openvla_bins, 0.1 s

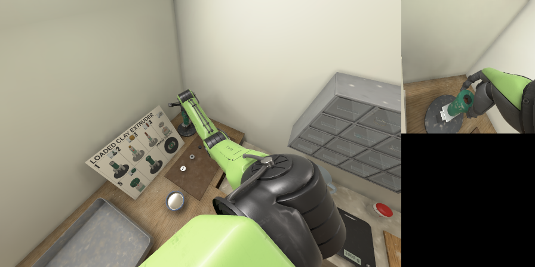R -97 -130 864, 0 62 78, -12 -78 62, 16, tips -2 24 125, 34 67 126, 6 45 69, -10 42 62. Base. Head -38 52. Camera 754, 0 -62 -78

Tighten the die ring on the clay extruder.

128 128 128 128 128 128 13 129 128 127 127 128 128 128 128 128 128 128 128 128 128 128 128 128
